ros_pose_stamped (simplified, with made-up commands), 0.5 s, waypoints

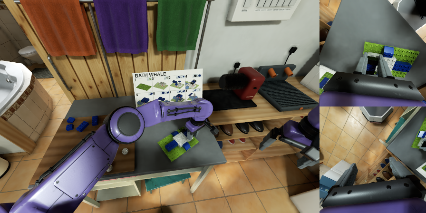R 350 -376 237, 0 0 -100, 50 86 0, 94. L 520 -138 54, 0 0 -100, -63 78 0, 30. Base. Camera 132 6 640, 71 5 -70, 7 -100 0
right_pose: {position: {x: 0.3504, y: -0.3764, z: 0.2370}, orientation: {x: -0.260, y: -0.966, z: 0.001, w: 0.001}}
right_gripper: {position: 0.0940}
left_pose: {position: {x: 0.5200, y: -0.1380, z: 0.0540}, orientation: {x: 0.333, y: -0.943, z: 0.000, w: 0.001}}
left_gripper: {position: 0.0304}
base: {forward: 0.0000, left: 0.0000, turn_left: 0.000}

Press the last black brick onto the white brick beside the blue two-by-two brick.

right_pose: {position: {x: 0.3504, y: -0.3761, z: 0.2371}, orientation: {x: -0.260, y: -0.966, z: 0.001, w: 0.001}}
left_pose: {position: {x: 0.5210, y: -0.1380, z: 0.0472}, orientation: {x: 0.333, y: -0.943, z: 0.000, w: 0.001}}
left_gripper: {position: 0.0000}
